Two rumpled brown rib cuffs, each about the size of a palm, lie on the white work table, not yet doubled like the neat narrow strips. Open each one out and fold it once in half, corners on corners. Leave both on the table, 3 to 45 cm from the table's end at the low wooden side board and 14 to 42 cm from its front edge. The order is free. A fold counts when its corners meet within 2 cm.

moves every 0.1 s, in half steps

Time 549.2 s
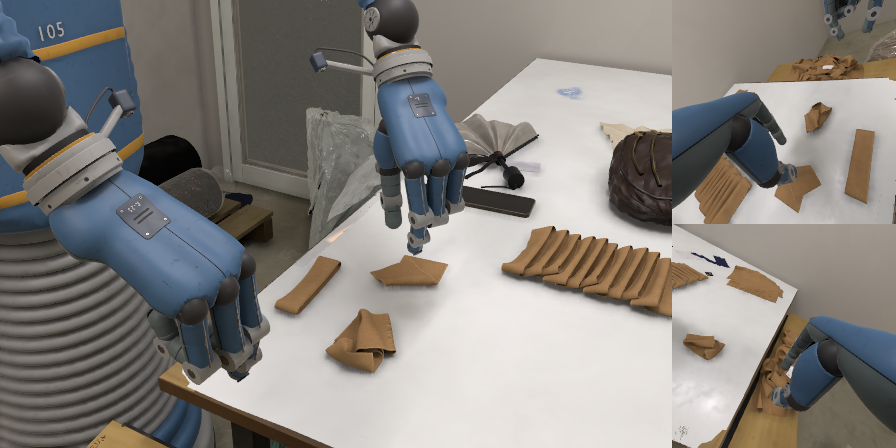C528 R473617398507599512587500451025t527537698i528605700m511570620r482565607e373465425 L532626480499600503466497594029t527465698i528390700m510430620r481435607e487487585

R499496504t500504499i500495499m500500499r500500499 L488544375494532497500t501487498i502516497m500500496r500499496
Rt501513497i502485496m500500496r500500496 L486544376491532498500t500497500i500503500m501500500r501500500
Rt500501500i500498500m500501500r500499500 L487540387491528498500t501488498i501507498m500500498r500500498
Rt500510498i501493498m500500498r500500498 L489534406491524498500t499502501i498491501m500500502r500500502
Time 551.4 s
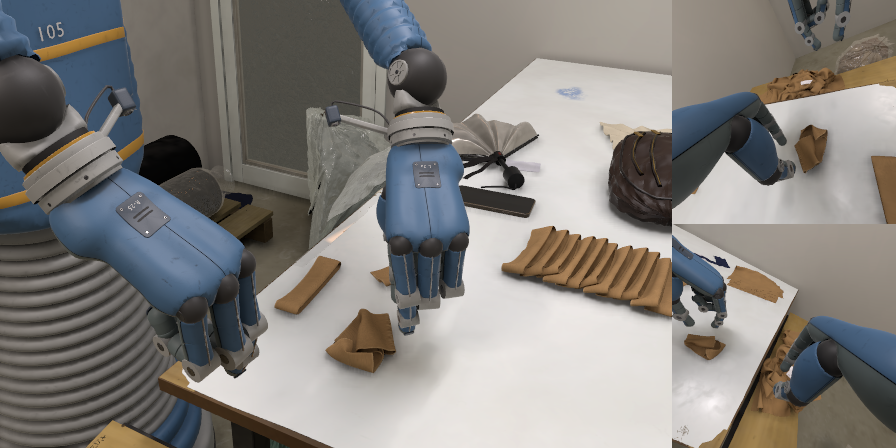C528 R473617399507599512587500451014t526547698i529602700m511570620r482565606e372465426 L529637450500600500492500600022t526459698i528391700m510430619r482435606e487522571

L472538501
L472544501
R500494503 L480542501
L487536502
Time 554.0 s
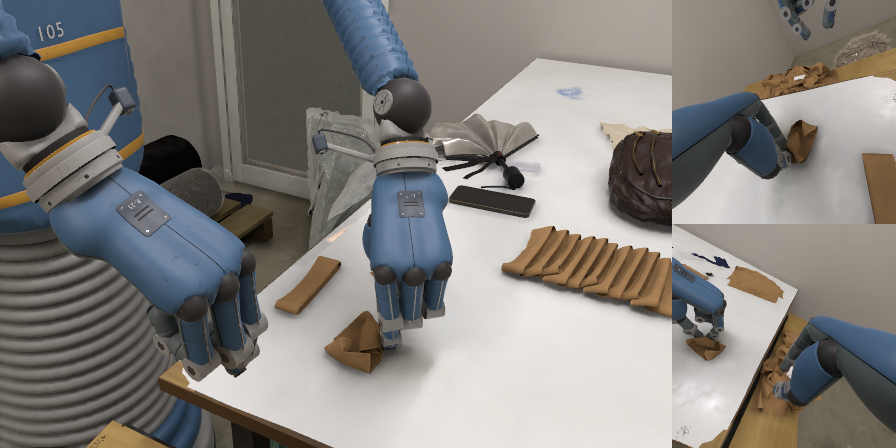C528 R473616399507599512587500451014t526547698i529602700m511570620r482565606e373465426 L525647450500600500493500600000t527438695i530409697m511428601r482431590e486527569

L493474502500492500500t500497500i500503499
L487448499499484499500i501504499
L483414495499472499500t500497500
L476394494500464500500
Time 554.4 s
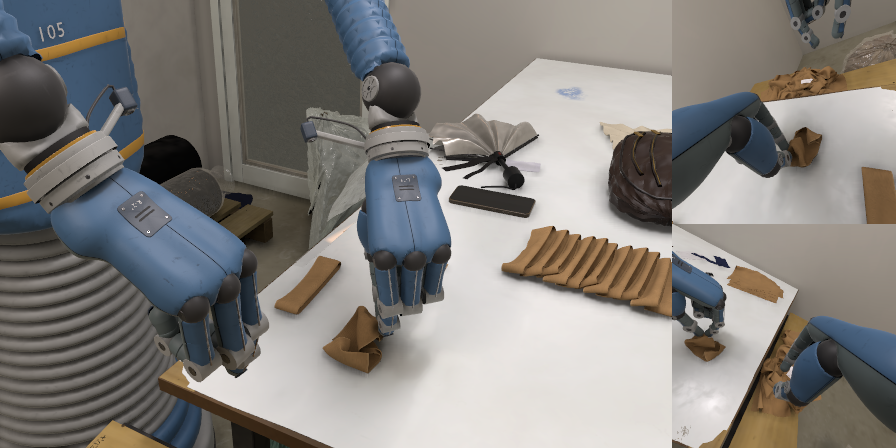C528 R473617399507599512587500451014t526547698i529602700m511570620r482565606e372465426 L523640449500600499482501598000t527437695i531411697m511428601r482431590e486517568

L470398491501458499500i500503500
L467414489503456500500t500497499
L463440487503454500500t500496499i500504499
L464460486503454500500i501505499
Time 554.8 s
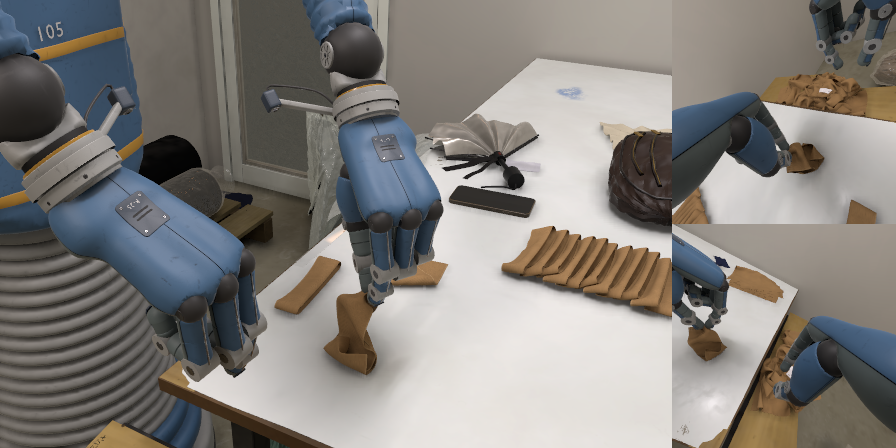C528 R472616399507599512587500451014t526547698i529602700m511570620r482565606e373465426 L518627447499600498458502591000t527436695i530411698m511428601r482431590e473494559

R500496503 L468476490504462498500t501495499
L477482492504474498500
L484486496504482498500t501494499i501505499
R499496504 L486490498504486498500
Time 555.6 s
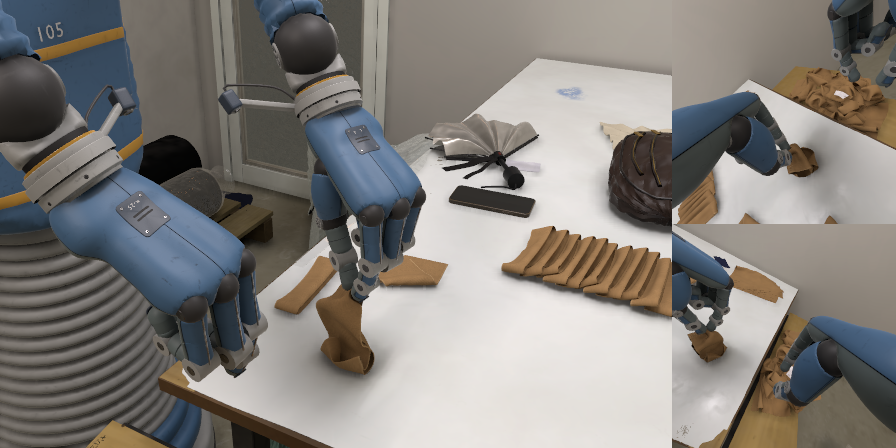C528 R472617399507599512587500451014t526547698i529602700m511570620r482565606e373465426 L512623444500600500437500578000t527436696i531412699m511428601r482431590e451485544

L483492498501482499500e513516501
L483492495500480500500t501492498e514518502
L483490492499480499500i501507498e516520501
L484500496499480499500e515526498
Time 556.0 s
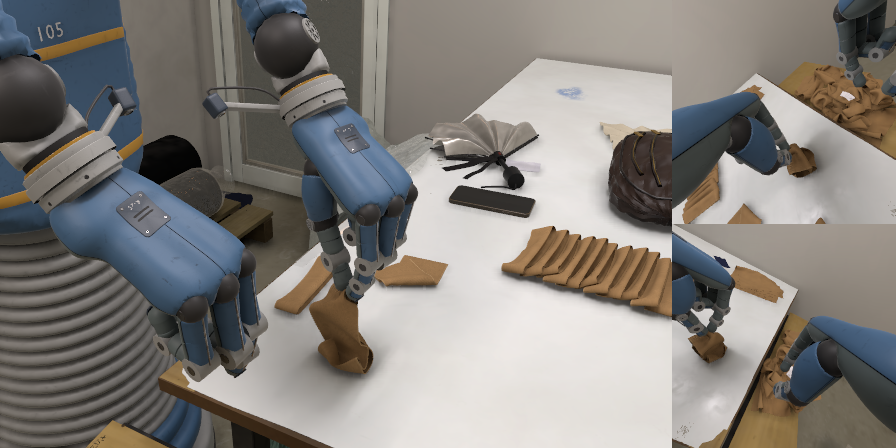C528 R473617399507599512587500451014t526547698i529602700m511570620r482565606e373465426 L510623443500600500429500570000t526436697i530412699m511428601r482431590e449484543

L489516503499480499500i501508497e520534496
L499540516500484500500t501492497i501509497e533550500
L510562528e548562506
L523574540e562568516
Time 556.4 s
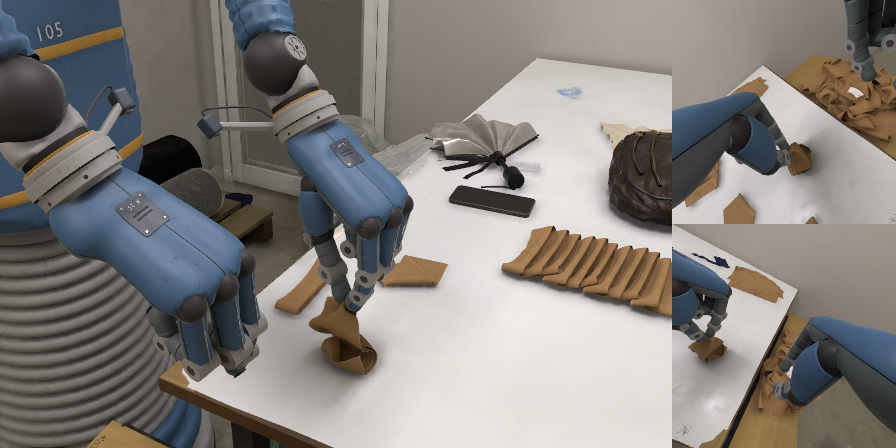C528 R473617399507599512587500451014t526547698i529602700m511570620r482565606e373465426 L511630445501600501423500564000t526436696i530412699m511428601r482431590e451487543

L532578548e570570524
L536572552e576570532
L536564555e581566542
L532550551e578560548
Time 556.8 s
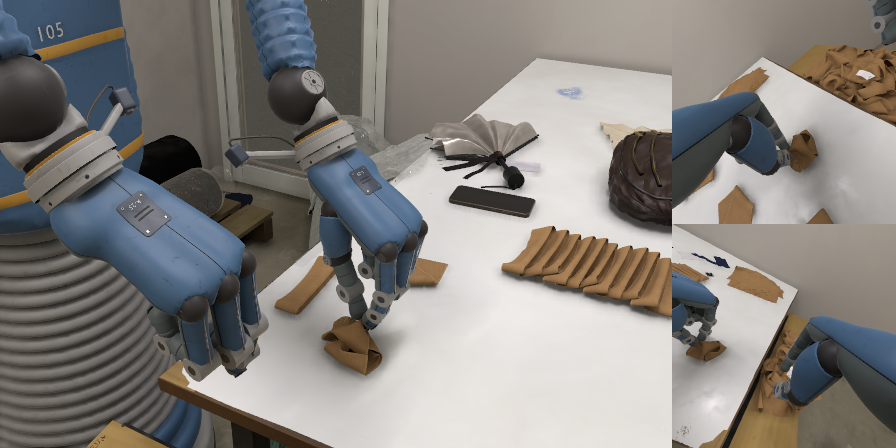C528 R473617399507599512587500451014t526547698i529602700m511570620r482565606e373465426 L517642453501600501423500564000t526436696i530412699m511428601r482431590e461495547

L527534544e573554548
L520520532e556544540
hold
hold
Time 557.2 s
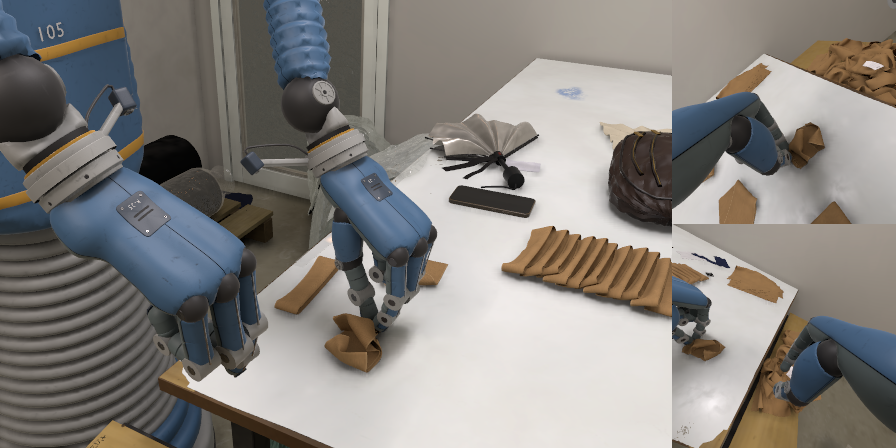C528 R473617399507599512587500451014t526547698i529602700m511570620r482565606e373465426 L520646457501600500423500564000t526436696i530412699m511428601r482431590e470500554

R499496501
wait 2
L497498506
hold
L496496507
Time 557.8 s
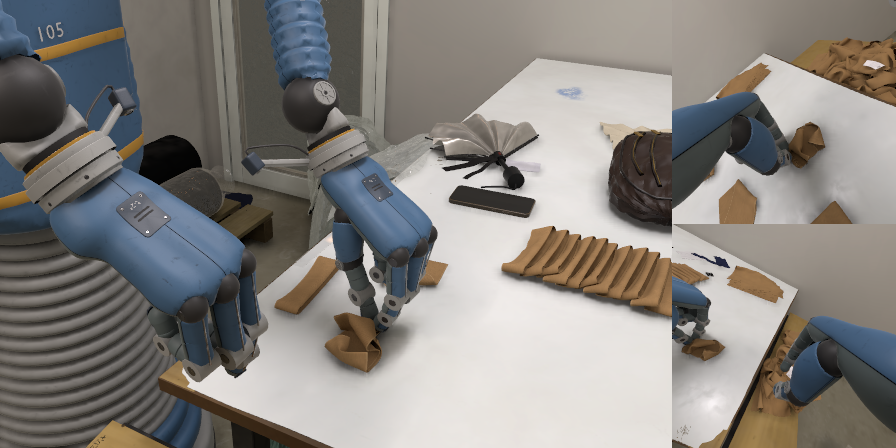C528 R473617399507599512587500451014t526547698i529602700m511570620r482565606e373465426 L521646457501600500423500564000t526436696i530412699m511428601r482431590e470500554

L496494510
hold
hold
L496498507
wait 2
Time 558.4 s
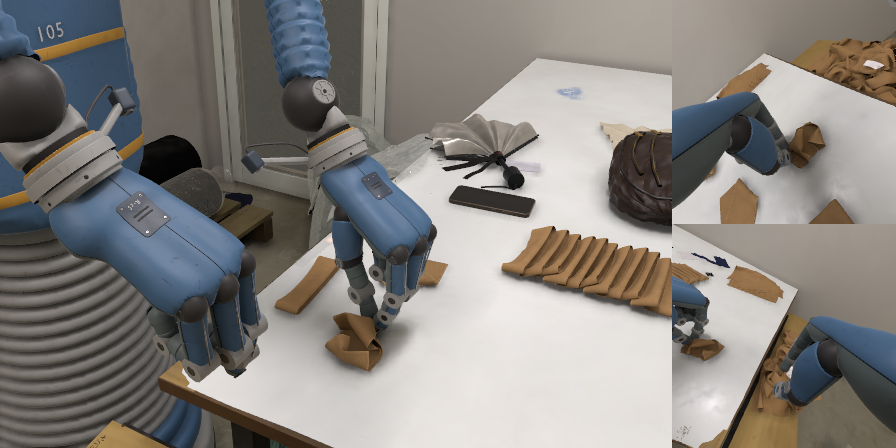C528 R473617399507599512587500451014t526547698i529602700m511570620r482565606e373465426 L520646458501600500423500564000t526436696i530412699m511428601r482431590e470499554

R520506526506502497500 L497498506494500503500
R540518551511504491500 L499498507489500509500
R564530575516506488500 L500498511481500515500
R577538587518506486500 L502498513477500519500
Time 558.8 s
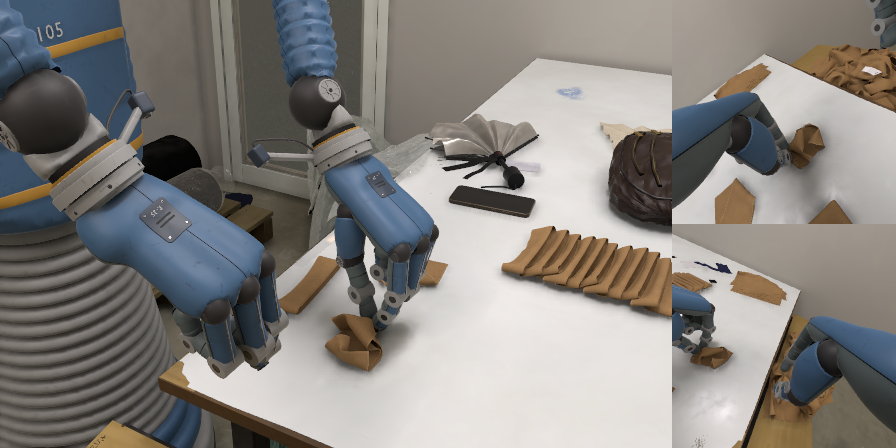C528 R480620407511598518586500449014t526547698i529602700m511570620r482565606e375468425 L520645458496600494423501564000t526436696i530412699m511428601r482431590e473500557

R583540596521506484500 L503500514473500521500
R585542600521508484500 L503500514471500522500
R583542598522508482500 L502502515475500521500
R583540598520508481500 L500500511478500518500
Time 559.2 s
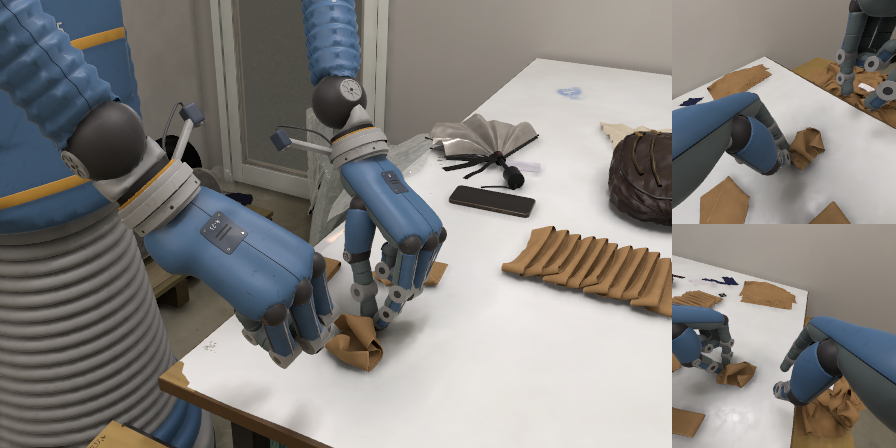C528 R495627423519594529584499445014t526547698i529602700m511570620r482565606e382479423 L521646458485597480423501564000t526436696i530412699m511428601r482431590e486506572

R582542597522508479500
R581542596520508481500
R573548586518508484500
R561552575514506488500
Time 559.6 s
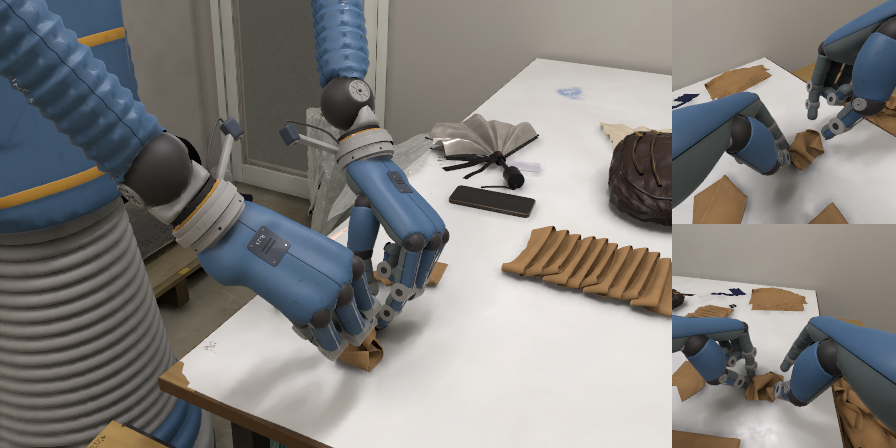C528 R508635438528588537582498442014t526547698i529602700m511570620r482565606e389493421 L521645458482595476423501564000t526436696i530412699m511428601r482431590e490510578

R542558558
R527558541
R511552521
R497544503
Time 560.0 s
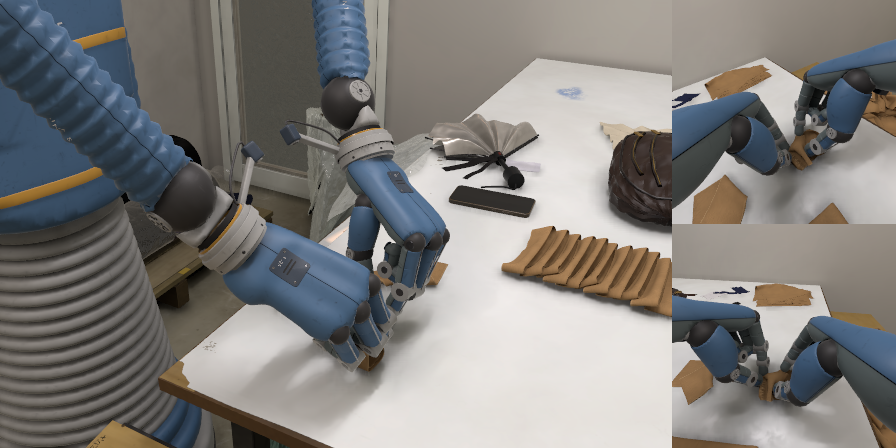C528 R513645444530587540581499441014t526547698i529602700m511570620r482565606e395504422 L521645458482595476423501564000t526436696i530412699m511428601r482431590e490510578

R488528486
R481512477
R476506470
R473504470t497500500i499501500
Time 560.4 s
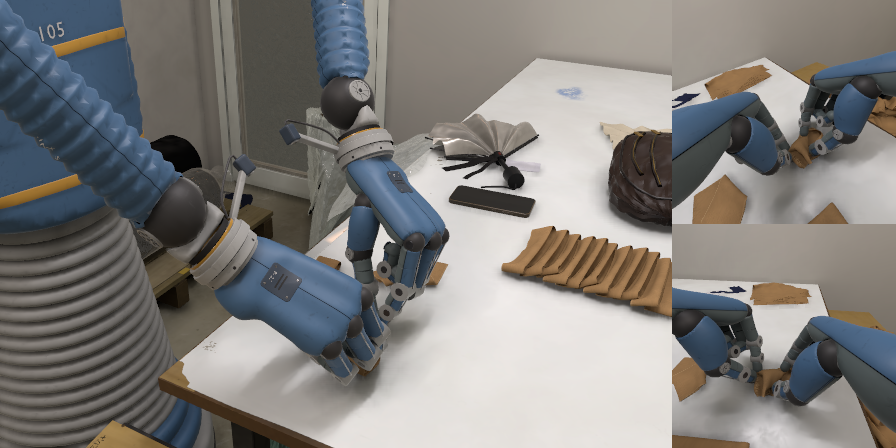C528 R511647441531586540581498441013t529547698i529602700m511570620r482565606e392508419 L521645458481595476423501564000t526436696i530412699m511428601r482431590e490510578

R473504467t496500500i499502500
R472504466
R472504466t495499500 L496498507
R472504466t494499500
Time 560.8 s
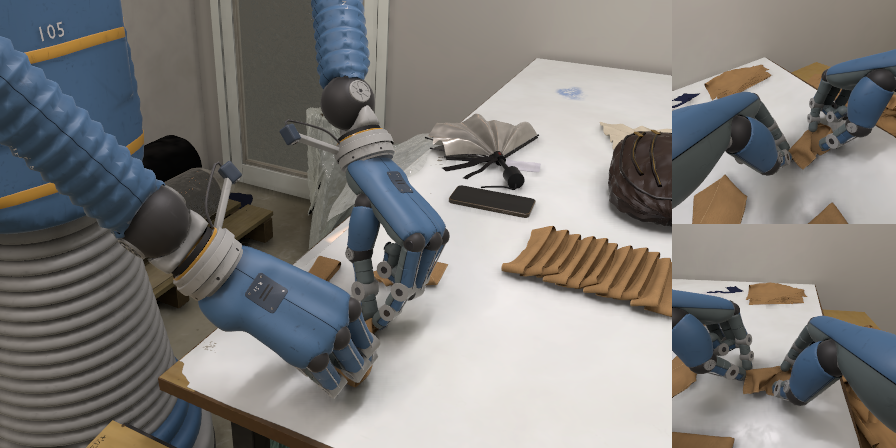C528 R507647435531586540581498441013t529548698i528603700m511570620r482565606e387509415 L521645458481595476423501564000t526436696i530412699m511428601r482431590e490510578

R470504467t493498500
R470504467
R470504467
R470504467t492497499i500500501
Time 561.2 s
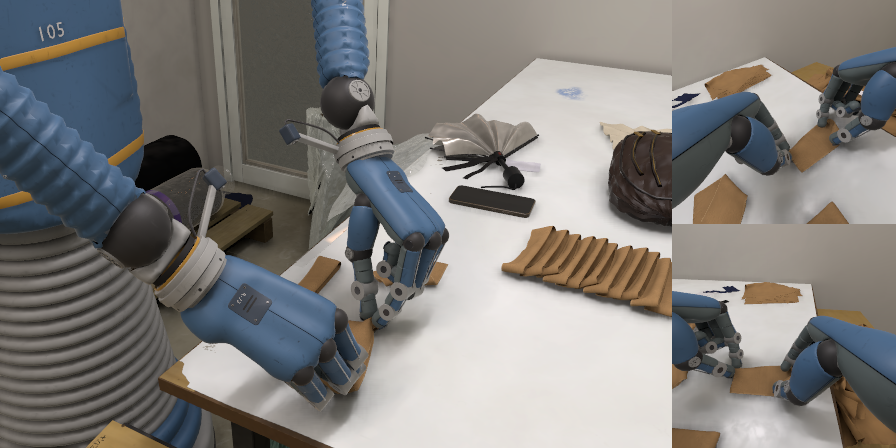C528 R503647429531586540581498441013t529548698i528603700m511570620r482565606e382510411 L520645458481595476423501564000t526436696i530412699m511428601r482431590e490510578

R470504467i500500501
R470504467t492497500i500499500
R470500467
R470494467i500500499
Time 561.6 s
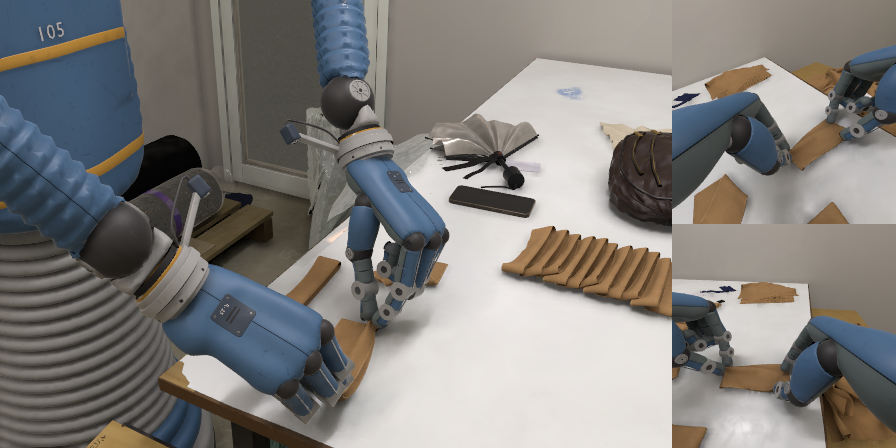C528 R499647424531586540580498441014t526547698i528602700m511570620r482565606e377511408 L521645458481595476423501564000t526436696i530412699m511428601r482431590e490510578

R473472473t493498500
R478452477
R490434491t499499500 L496498504
R499430501t505501500
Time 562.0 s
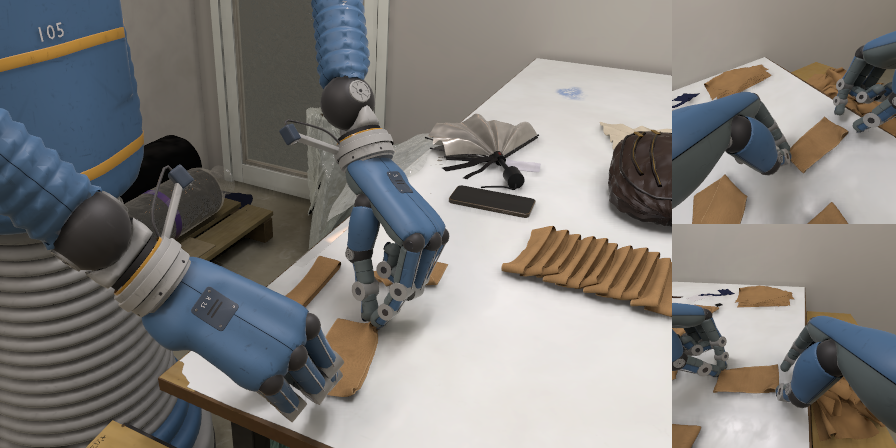C528 R496640420532586539580497441015t521545698i529602700m511570620r482565606e371506406 L520645458481595476423501564000t526434696i531415698m511428601r482431590e491510578

R502448507t506501500
hold
Rt502501500 Li501506498
R499496504 Lt500502502i499498502m499502519r500504516
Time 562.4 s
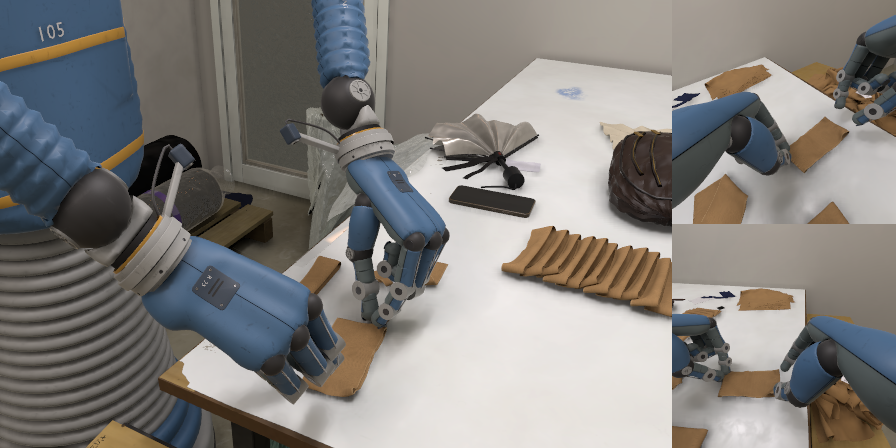C528 R496636421531587539581498441014t526546698i529602700m511570620r482565606e372501407 L521645458481595476423501564000t526435696i530414698m511429602r482431591e491510578

hold
Lt501500502i500501501
Lt501497501i501504500
Rt500493500i499508500 L499496504t500508500i499494500
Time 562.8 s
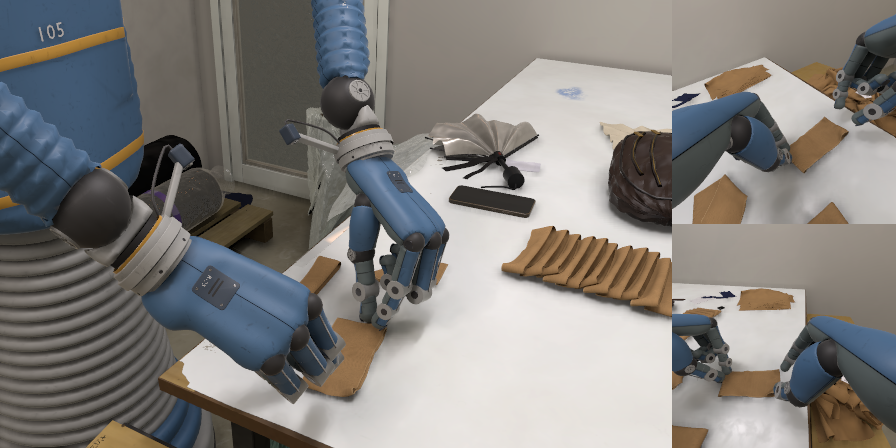C528 R496635421531586539581498441014t526546698i529603700m511570620r482565606e372501407 L521645458481595476423501564000t526436698i530413701m510430620r482435606e491510578

Rt500491500i498510500 Lt500517500i498485500
Ri499508500 Lt501520499i497475500
L496498504t501519500i498481500
Lt500512500
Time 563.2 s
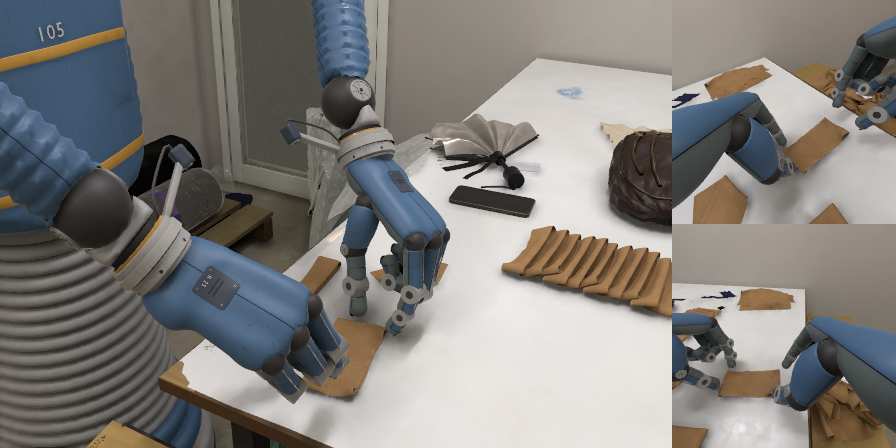C528 R496635421531586539581498441027t526538698i528612700m511570620r482565606e372501407 L521645458481595476423501564023t527459698i528390700m510430620r482435606e490510578

hold
hold
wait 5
R500498503499498501500 L498494509
R506500508490494505500 L501478520
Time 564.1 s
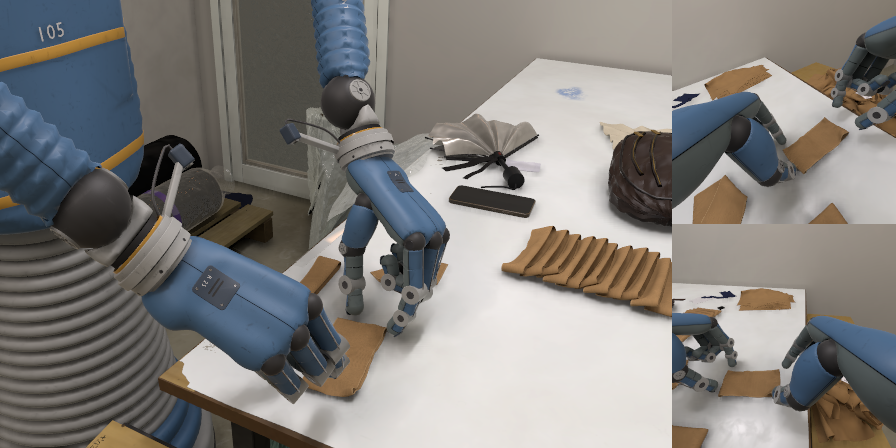C528 R496636421531587539581498441027t526538698i528612700m511570620r482565606e372501407 L521645458481595476423501564027t526463698i528388700m510430620r482435606e490510578

R513502512482490511500 L507460534
R521504519472486515500 L516440553500498500500
R525504520467482518500 L522436574503498500500
R526508519464480521500 L528438594504496498500e499426540
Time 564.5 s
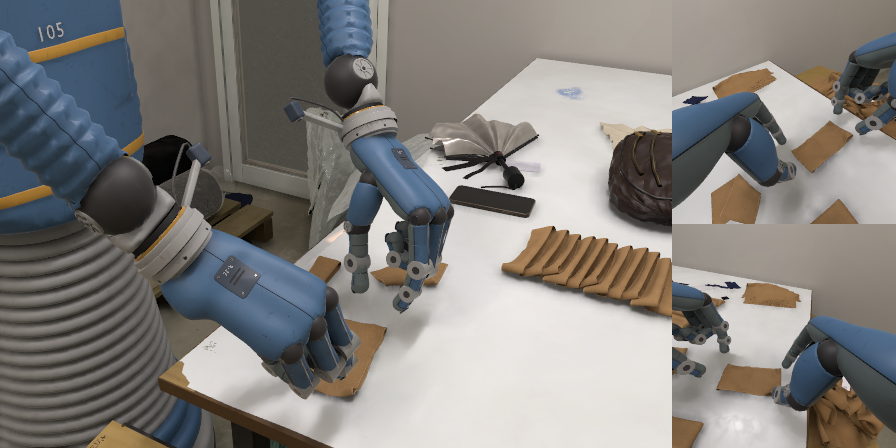C528 R498638422522592531585497447027t526538698i528612700m511570620r482565606e383494416 L524637464483595475422502563027t526463698i528388700m510430620r482435606e493503586

R526508519461480521500 L532446610507494498500e496424543
R526510519461480521500 L535454619510492498500
R526510519461480521500 L538458624511490497500
R525512517464482519500 L538460627513490498500
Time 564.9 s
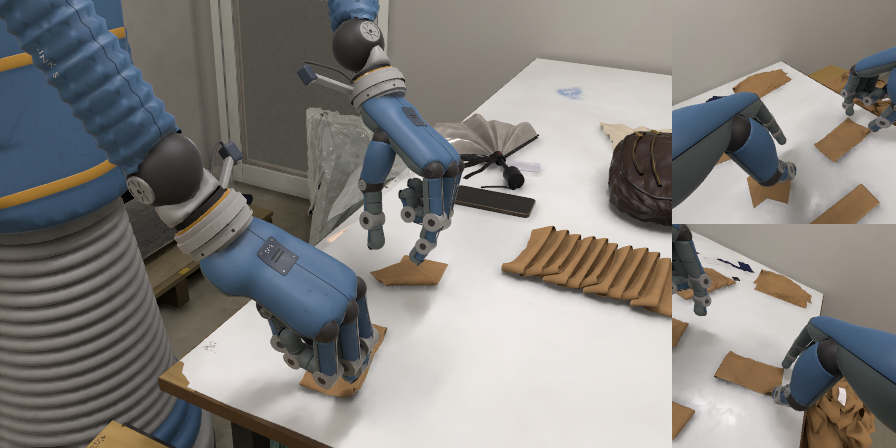C528 R502640424508599514591499458027t526538698i528612700m511570620r482565606e401487435 L530628481487596477420503559027t526463698i528388700m510430620r482435606e495492599

R521516516468486517500 L540462631514490497500e485430540
R513522512476490511500 L538462630513490498500e480430536
R506528508 L539462629514490497500e476430532
R499530501 L538462624514490497500e474434528
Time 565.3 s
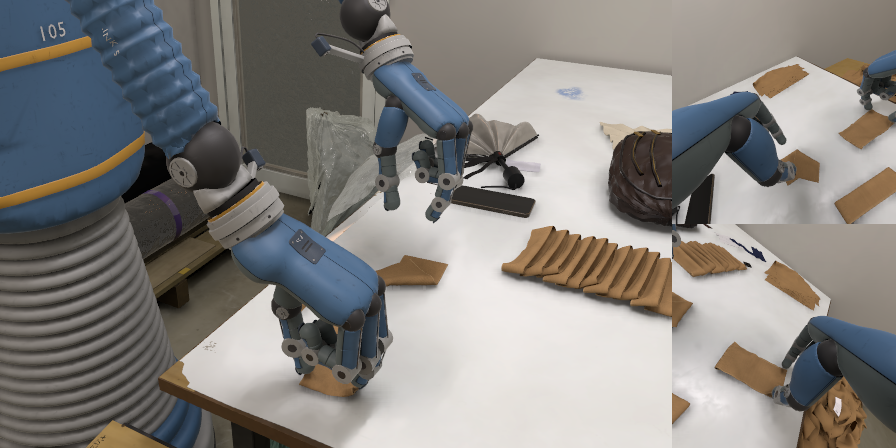C528 R504644425500600501594501465027t526538698i528612700m511570620r482565606e412487451 L538621502491598481416503554027t526463698i528388700m510430620r482435606e494482612

R497526500 L536462617514490497500e473436521
L530468603511492497500e474444511
L523474581510494498500e477456498
Ri499502501 L512486552e484472482
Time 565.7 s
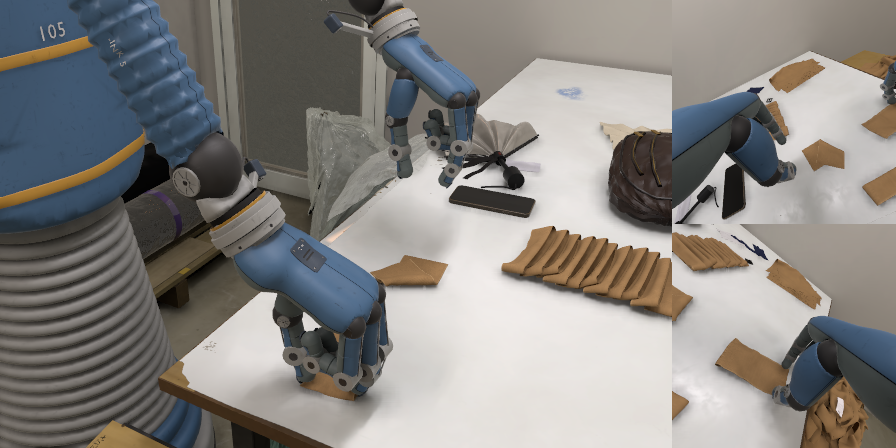C528 R505647425500600500594500465027t526538698i528611699m511570620r482565606e413490452 L544615519495599485414503550027t526463698i528388700m510430620r482435606e491474622

Le489484471
L499500510
R496506499i499503501
Rt501500501
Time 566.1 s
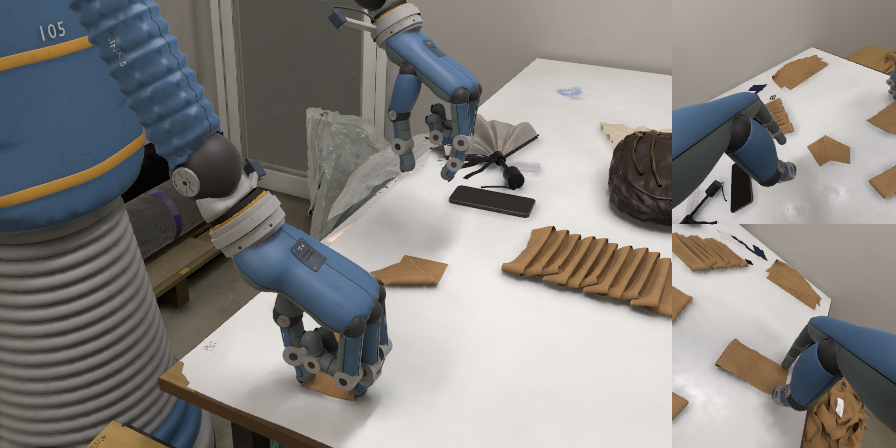C528 R505647425501600500594499465027t526537698i528610700m511570620r482565606e414490452 L545615522494599487413502550027t526463698i528388700m510430620r482435606e490472621

Ri499504501
R494506500i498505501
Ri498505500 L497498500
L497498497
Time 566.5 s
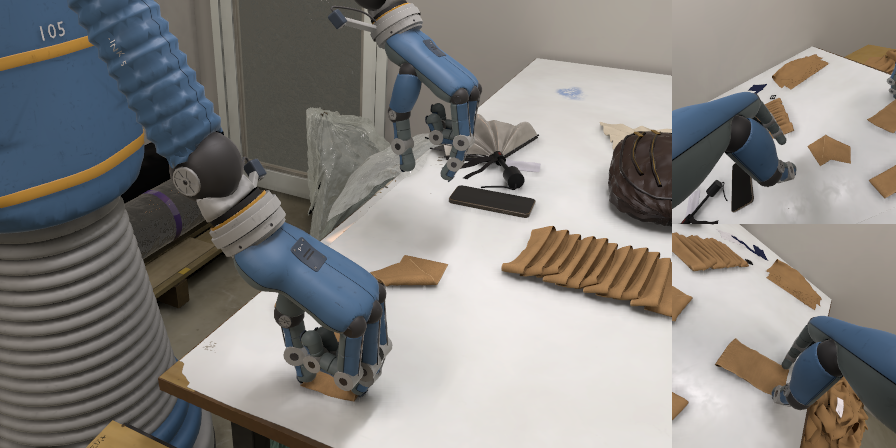C528 R505647425500600500594500465027t526538698i527611700m511570620r482565606e414489452 L545615522494599487413501550027t526463698i528388700m510430620r482435606e489471621

Ri499505500
hold
L496498499
Rt500499500
hold
Rt500503499i499502500
Rt500506500i500496501
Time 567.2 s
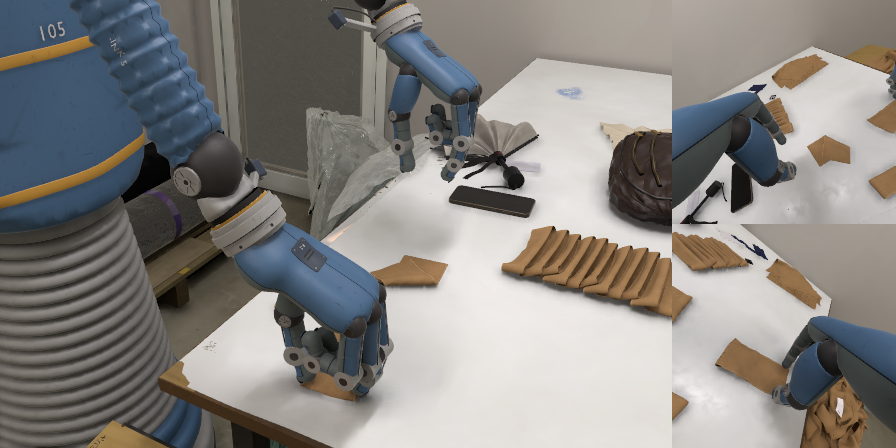C528 R505647425500600500594500465027t526538698i527612700m511570620r482565606e414489452 L545615522494599488413501550027t526463698i528388700m510430620r482435606e489471620

R494504500i500496500
Ri501495500
R493504502t500505500i501493500
Rt500505500
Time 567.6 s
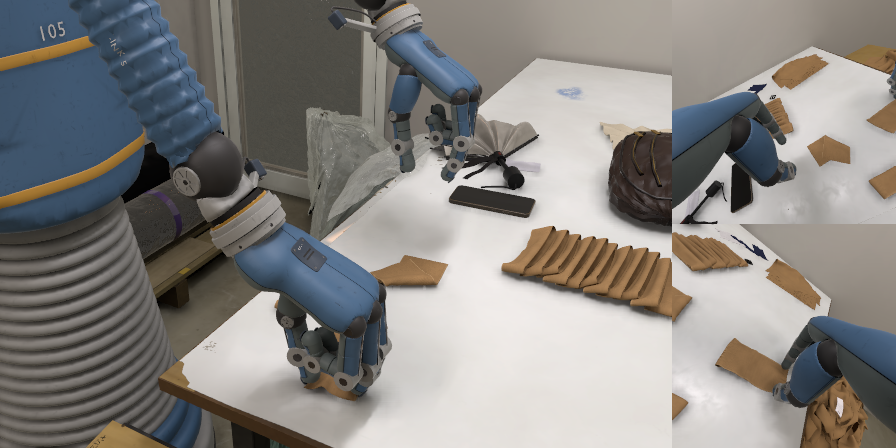C528 R505647425500600500594500465020t527544698i528609700m511570620r482565606e414489452 L545615522494599488413501550027t526463698i528388700m510430620r482435606e489471620

R494502500t500505500i501493500
Rt500505500i501492500
R493504502t500505499i501492499
Rt500505499i501491499
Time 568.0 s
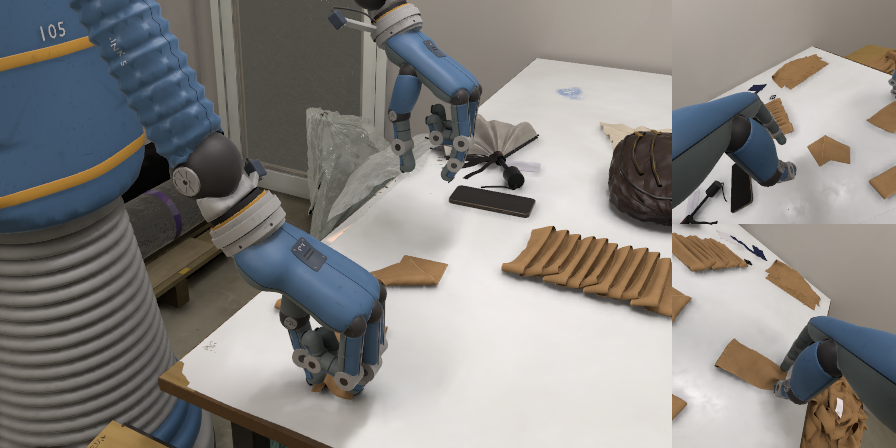C528 R505647425501600500594499465010t527550698i529602701m511570620r482565606e414489452 L545615522494599488413501550027t526463698i528388700m510430620r482435606e489471620

Rt500504500i501492499
hold
Rt499503500i500494500
Rt499504500i500495500
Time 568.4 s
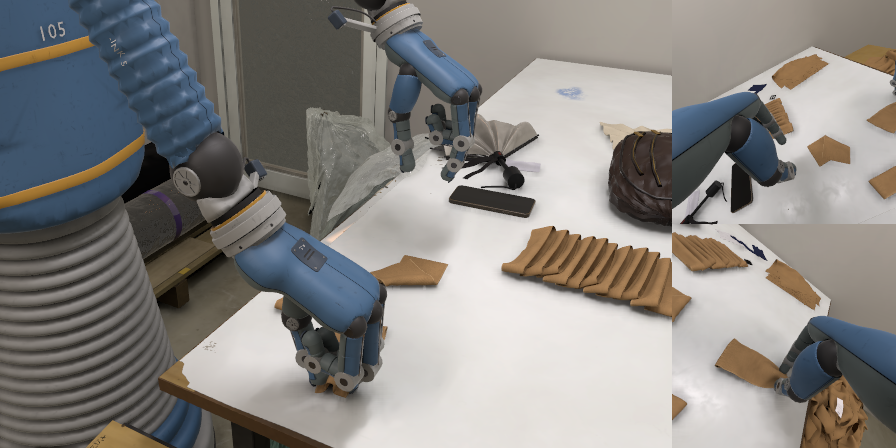C528 R505647425501600500594499465002t527554698i529595700m511570620r482565606e414489452 L545615522494599488413501550027t526463698i528388700m510430620r482435606e489471620

Rt500505500i501494500
Rt500504500i501493499
Rt500505500i501492499
Rt500505500i501492499
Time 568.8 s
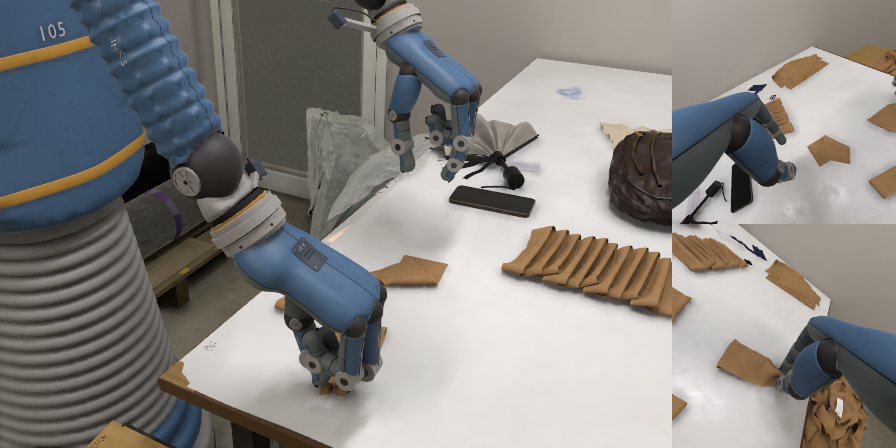C528 R505647425501600500594499465000t526559698i530590701m511570620r482565606e414489452 L545615522494599488413501550027t526463698i528388700m510430620r482435606e489471620

Rt500506500i501493500
Rt500507500i501492499
Rt501505499i501495499
Rt502510497i502489497m500500497r500500497
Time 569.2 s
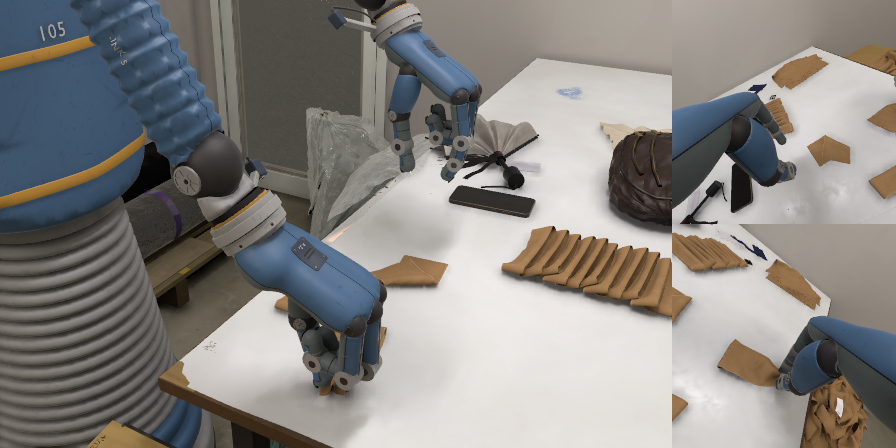C528 R505646425500600500594500465000t525561699i530588702m511570620r482565606e414489452 L545615522494599487413501550027t526463698i528388700m510430620r482435606e489471620

Rt502516495i503483495m500499495r500500495
R493504502t502518494i503481494m500499495r500500495
R493502502m500500495r500500495
Rm500500495r500500495
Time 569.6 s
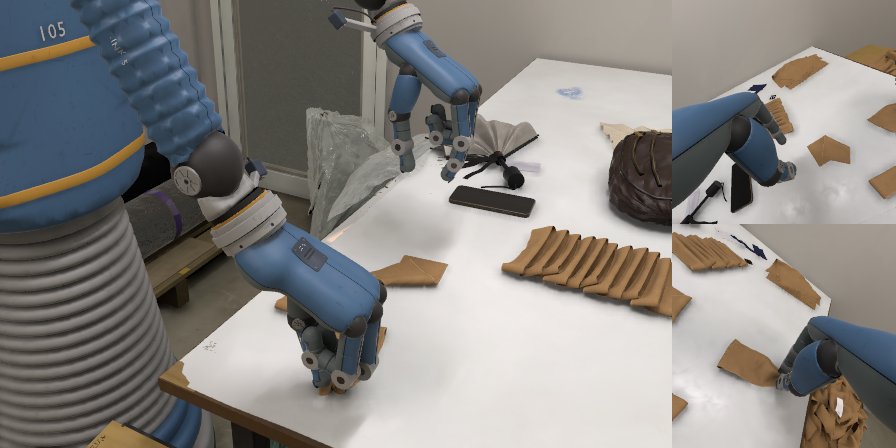C528 R505647425500600500594500465000t525560699i531586701m511569614r482565600e414489453 L545615522494599488413501550027t526463698i528388700m510430620r482435606e489471620

Rm500500495r500501495
Rm500500495r500501496
Rm500500495r500501496
Rm500500495r500501496
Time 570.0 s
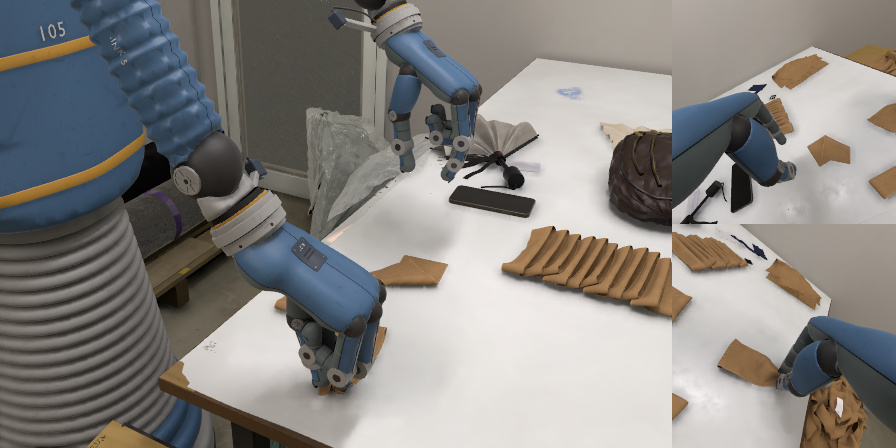C528 R505647425500600500594500465000t525560699i530586701m511570607r482566594e414489453 L545615522494599488413501550027t526463698i528388700m510430620r482435606e489471620

Rm500501496
Rm500501497r499502498
Rm500502497r499502498
hold
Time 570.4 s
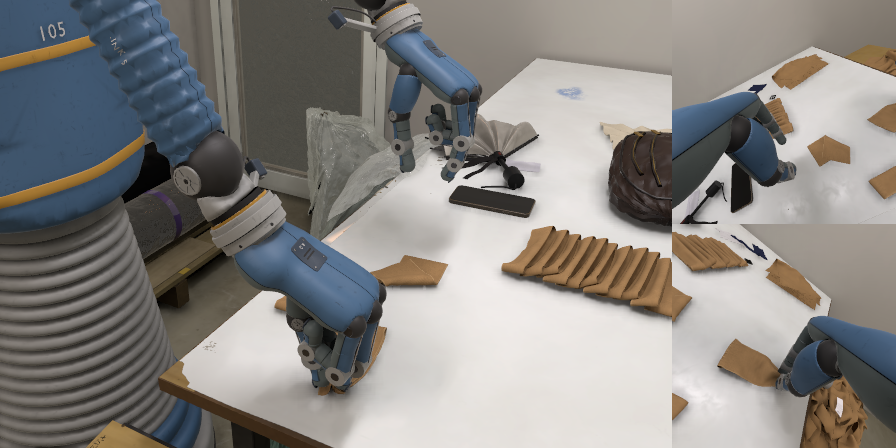C528 R505647425500600500594500465000t525560699i530586701m511571602r481568591e414489453 L545615522494599488413501550027t526463698i528388700m510430620r482435606e489471620

Rr500501499
R494496500
R494474500
R494444500
